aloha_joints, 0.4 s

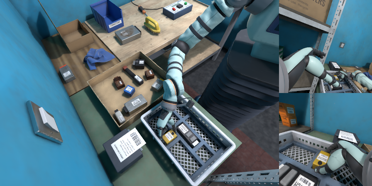R joints 20 33 -13 93 45 -58 72, 566 -248 938, 28 52 -81, 91 -40 6, 35, tips 13 6 105, 13 70 105, 5 38 53. L joints 44 53 -29 108 109 -40 52, 489 73 1205, -17 -92 -37, -95 25 -18, 81, tips 13 10 103, 18 -89 104, 3 -89 105. Torso joints 344. Base. Camera 740 -234 1525, -42 -33 -84, -52 85 -7
[0.765, 0.928, -0.513, 1.881, 1.899, -0.693, 0.899, 1.00, 0.013, 0.010, 0.103, 0.018, -0.089, 0.104, 0.003, -0.089, 0.105, 0.357, 0.569, -0.232, 1.625, 0.787, -1.016, 1.254, 0.44, 0.013, 0.006, 0.105, 0.013, 0.070, 0.105, 0.005, 0.038, 0.053, 0.344, 0.000, 0.000, 0.000]

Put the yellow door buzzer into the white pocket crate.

[0.765, 0.928, -0.513, 1.881, 1.899, -0.693, 0.899, 1.00, 0.013, 0.010, 0.103, 0.018, -0.089, 0.104, 0.003, -0.089, 0.105, 0.355, 0.570, -0.232, 1.624, 0.787, -1.013, 1.252, 0.53, 0.013, 0.002, 0.105, 0.013, 0.075, 0.105, 0.005, 0.038, 0.054, 0.344, 0.000, 0.000, 0.000]
